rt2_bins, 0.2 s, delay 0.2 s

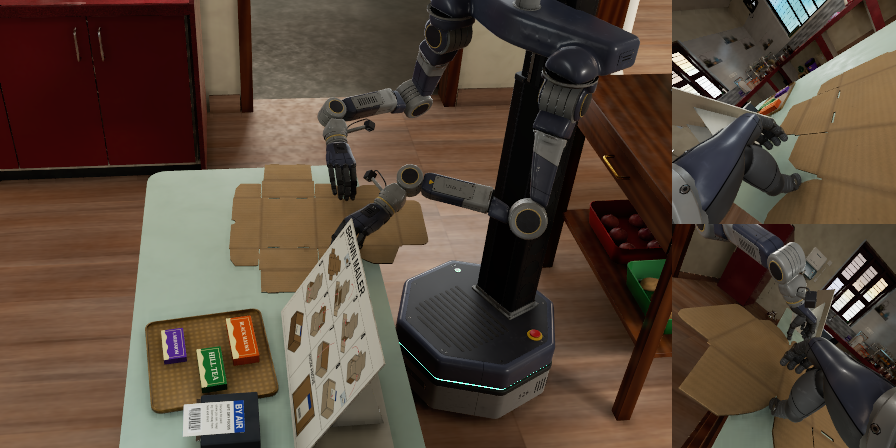R 423 -163 768, 17 37 -91, 36 84 41, 53, tips 13 14 124, 21 82 126, 4 83 125, -12 83 122, -28 84 110. L 573 41 769, 41 3 -91, -91 -9 -41, 54, tips 16 -13 125, 21 -82 125, 4 -83 125, -12 -83 122, -28 -84 110. Base. Camera 1522 1309 2054, -47 -65 -60, -83 56 4

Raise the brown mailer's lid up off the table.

0 124 128 129 129 128 131 92 129 127 129 128 128 128 128 128 128 128 128 128 128 128 128 123 130 129 127 128 130 85 128 128 128 128 128 128 128 128 128 128 128 128 128 128 128 128 128 128
